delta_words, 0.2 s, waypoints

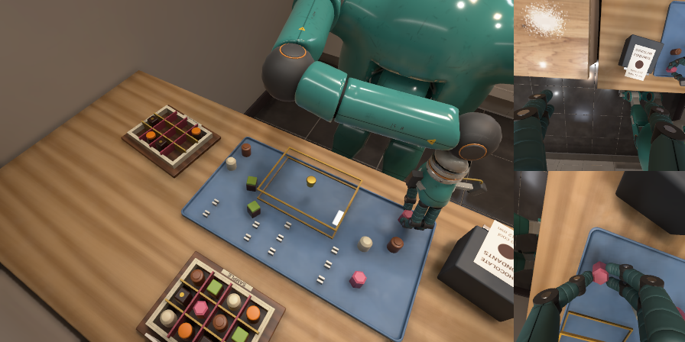R 318 572 317, -1 100 0, -16 0 -99, 16, tips 0 -16 145, 12 17 146, -12 17 147. L 602 319 189, 0 100 0, -85 0 52, 126, tips 0 75 145, 12 -74 147, -12 -74 147. Base. Camera 614, -1 80 60, 100 1 0

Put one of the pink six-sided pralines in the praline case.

R left 8 up 22 away 3 close 15t500508497i500495499m500493497 L right 0 B500500500
